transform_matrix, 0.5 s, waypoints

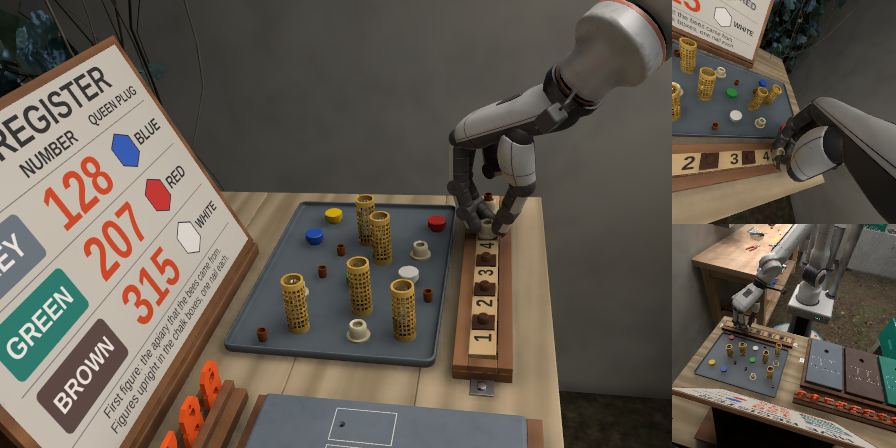R 534 -228 52, 3 -3 -100, 87 -49 4, 6, tips 19 52 176, 34 80 178, 9 79 177, -14 61 80, -31 60 72. Camera 479 542 498, 28 -82 -50, -96 -27 -9
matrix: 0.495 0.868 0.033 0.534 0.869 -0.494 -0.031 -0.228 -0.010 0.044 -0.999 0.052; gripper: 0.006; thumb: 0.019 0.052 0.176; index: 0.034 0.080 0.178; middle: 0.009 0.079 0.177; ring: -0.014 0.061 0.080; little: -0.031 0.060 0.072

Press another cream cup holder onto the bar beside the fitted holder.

matrix: 0.495 0.868 0.033 0.534 0.869 -0.494 -0.031 -0.228 -0.011 0.045 -0.999 0.055; gripper: 0.000; thumb: 0.025 0.082 0.164; index: 0.031 0.064 0.171; middle: 0.007 0.066 0.171; ring: -0.014 0.061 0.079; little: -0.030 0.059 0.072
